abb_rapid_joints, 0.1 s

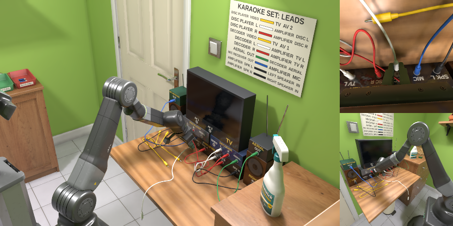R joints -6 48 78 -22 28 38, 730 -25 840, 47 -12 -87, 25 97 0, 11. Torso joints 365. Base. Camera -393 -850 1822, 66 57 -49, 65 -76 -1
MoveAbsJ [-6.3,47.9,78.4,-21.5,27.7,37.6], vmax, fine, tool0;
g_MoveTo 10.7;
Set_torso [364.8];
Set_base [0.0,0.0,0.0];

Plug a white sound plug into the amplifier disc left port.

g_MoveTo 0.1;
Set_base [0.2,-0.1,0.0];
